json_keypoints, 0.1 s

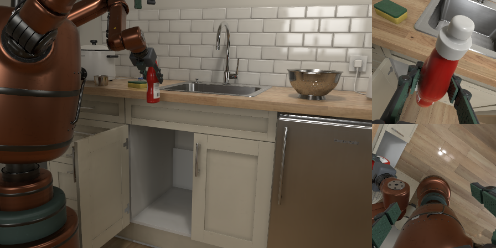R 438 -96 1259, 0 0 -100, 5 -100 0, 138. L 554 182 984, 48 60 -65, 78 -63 0, 48. Camera 120 -1316 1124, 36 91 -22, 93 -36 2
{"right": {"points": [437.9, -95.8, 1379.1, 433.5, -17.1, 1258.9, 442.0, -174.9, 1259.2]}, "left": {"points": [496.8, 110.7, 1061.5, 580.4, 161.0, 983.9, 527.5, 203.4, 984.0]}}

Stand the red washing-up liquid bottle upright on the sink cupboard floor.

{"right": {"points": [437.3, -95.8, 1379.0, 433.0, -17.0, 1258.9, 441.5, -174.8, 1259.0]}, "left": {"points": [485.2, 60.2, 1016.1, 559.1, 117.6, 937.7, 523.4, 145.5, 937.5]}}
